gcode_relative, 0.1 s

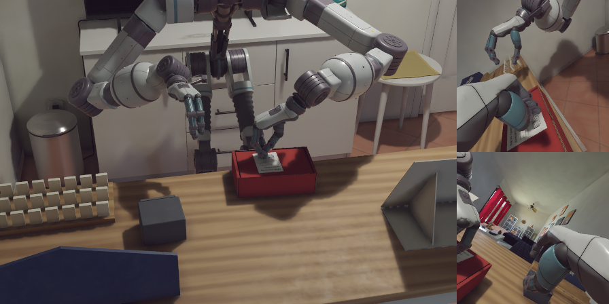R 694 -208 971, 64 6 -76, 76 6 65, 50, tips 22 23 153, 30 93 155, 6 93 155. L 691 11 877, 1 -6 -100, 6 100 -6, 0, tips 19 -61 146, 35 -63 155, 4 -65 155. Base. Camera 2258 -397 1902, -83 15 -54, 18 98 0

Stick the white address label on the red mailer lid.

T1 G91 G1 X0.0 Y0.0 Z0.0 A0.0 B0.0 C0.0 S50.1
T2 G91 G1 X0.3 Y3.0 Z10.2 A-0.3 B0.0 C0.5 S38.7
T2 M100 (thumb) 0.7 9.6 -0.1
T2 M100 (index) 0.1 -7.5 -0.1
T2 M100 (middle) 0.4 -7.7 -0.1
